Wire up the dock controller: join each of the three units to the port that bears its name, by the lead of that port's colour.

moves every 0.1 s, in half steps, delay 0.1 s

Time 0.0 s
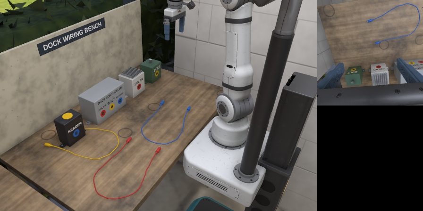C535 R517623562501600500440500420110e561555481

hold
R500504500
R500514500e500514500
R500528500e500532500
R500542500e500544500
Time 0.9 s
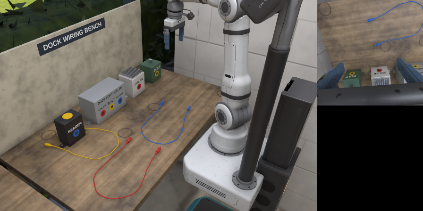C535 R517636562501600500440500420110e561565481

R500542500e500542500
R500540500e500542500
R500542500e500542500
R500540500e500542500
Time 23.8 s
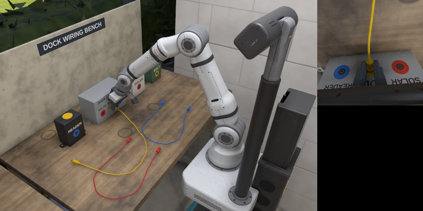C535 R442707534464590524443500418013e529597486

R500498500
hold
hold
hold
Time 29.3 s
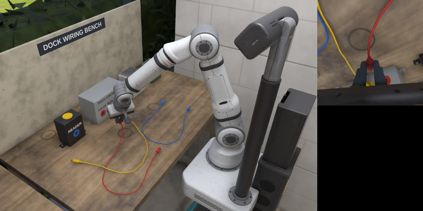C535 R451702504480591536413500450013e536592471

R456508549501442502500
R453510549500446500500
R454514543500462500500
R460512534500480500500
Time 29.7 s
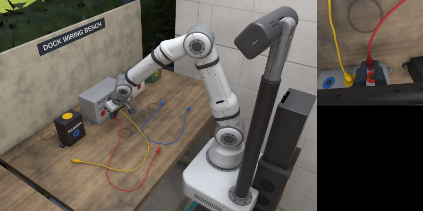C535 R441704513467591524439500421013e532594477

R478508517
R493502507
hold
hold
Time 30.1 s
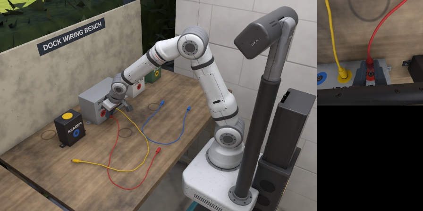C535 R437706517466591523443500418013e528596480

R497502502
R492502506
R490502510
R490500510
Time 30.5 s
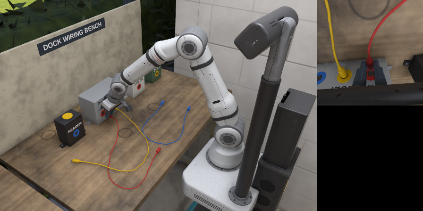C535 R436706518466591523443500418013e527597480

R488498508
R490500507
R490500507
R488498508
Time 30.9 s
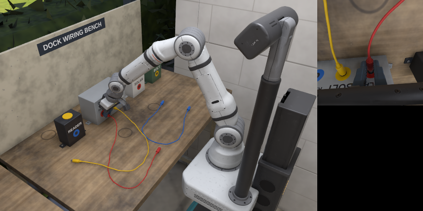C535 R434707520466591523443500418013e525598481

R487498509
R485498510
R483498511
R482498512
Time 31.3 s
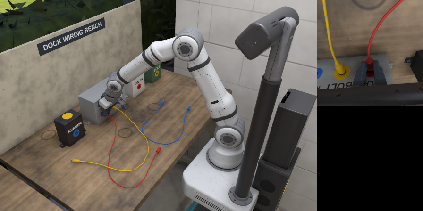C535 R433707520468592522443500418013e523599482

hold
hold
hold
R493498505
R497498502
